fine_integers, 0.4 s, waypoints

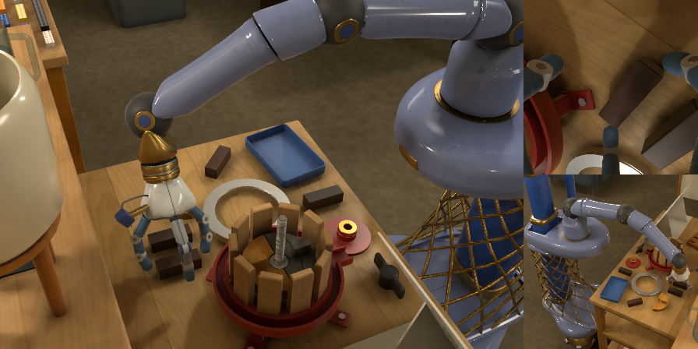R 684 54 37, 1 45 -89, -2 -89 -45, 99, tips 0 -55 147, 51 29 146, -51 29 146. Base. Camera 851 703 843, -32 -66 -68, -91 41 3
68409,5408,3698,-26753,262,-13,9881,0,-5465,14686,5109,2944,14627,-5071,2936,14643,0,0,0

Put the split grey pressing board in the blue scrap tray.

68191,5558,8981,-26818,-100,-13,7621,0,-4632,14684,3887,2284,14628,-3855,2269,14645,0,-1,0
